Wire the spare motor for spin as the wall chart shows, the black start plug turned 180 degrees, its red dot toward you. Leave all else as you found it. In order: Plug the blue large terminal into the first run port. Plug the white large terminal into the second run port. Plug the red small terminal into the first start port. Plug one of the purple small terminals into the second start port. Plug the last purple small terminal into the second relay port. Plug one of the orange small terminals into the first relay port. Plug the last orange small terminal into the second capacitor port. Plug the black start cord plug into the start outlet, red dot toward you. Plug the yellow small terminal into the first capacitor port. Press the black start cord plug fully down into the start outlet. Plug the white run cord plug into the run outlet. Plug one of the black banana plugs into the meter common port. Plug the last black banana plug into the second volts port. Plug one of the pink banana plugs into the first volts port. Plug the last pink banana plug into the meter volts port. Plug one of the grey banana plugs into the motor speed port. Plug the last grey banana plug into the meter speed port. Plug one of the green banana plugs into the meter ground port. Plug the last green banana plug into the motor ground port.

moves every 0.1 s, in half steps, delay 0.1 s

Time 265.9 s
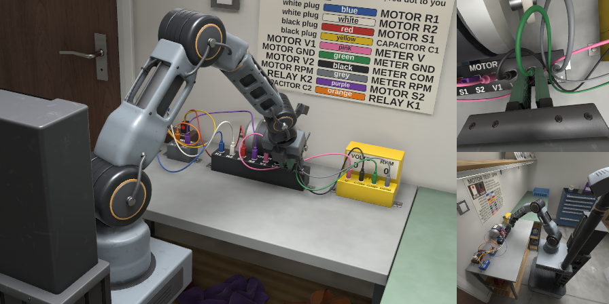C524 R543658584522585548591500459011e485563514

hold
hold
hold
hold
R501494498
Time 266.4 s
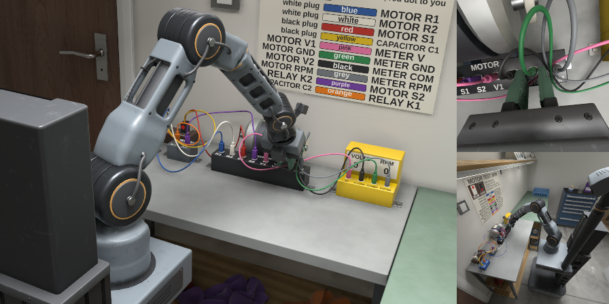C524 R543658584522585548591500459019e485563514

R494474484
R486450469499500502500
R480424455495500503500
R475408449488500505540
R470402444481500509540
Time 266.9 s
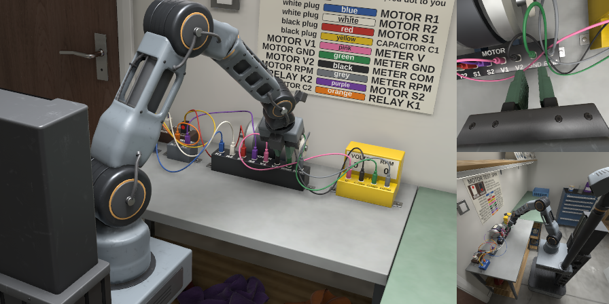C524 R540646577521587546591500459019e479557507

R465406440476500512540
R451428432473500513540
R440452427474500511540
R444472436479500508535
R457486454486500506500
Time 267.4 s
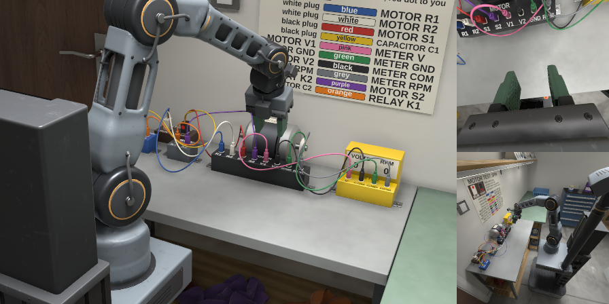C524 R527626559512596526591500459048e465548493

R476496476493500504500
hold
R498500499498500501500
hold
hold
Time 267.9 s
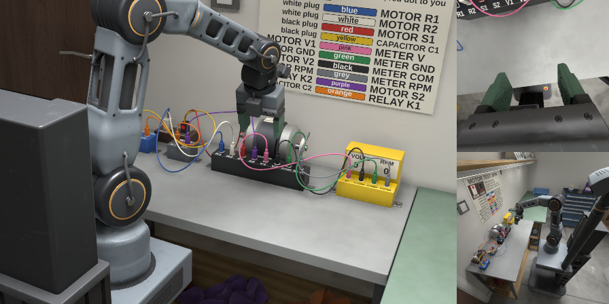C524 R523625555510597521591500459070e460547489

hold
hold
hold
hold
hold
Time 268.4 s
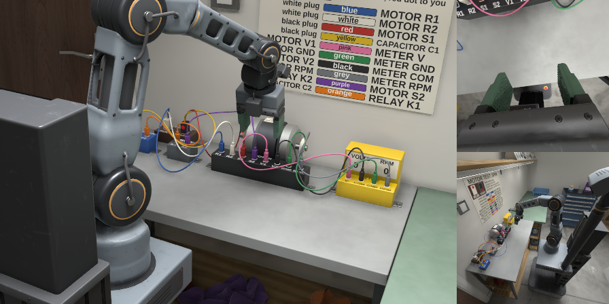C524 R523625555510597521591500459070e460547489

hold
hold
hold
hold
hold
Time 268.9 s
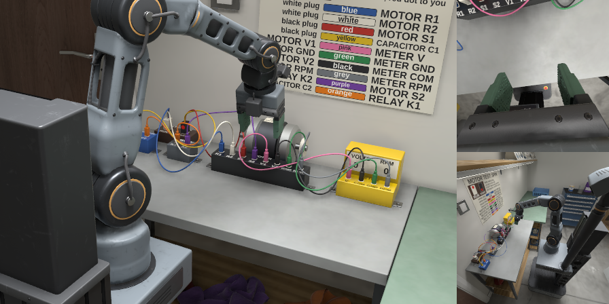C524 R523625555510597521591500459070e460547490

done
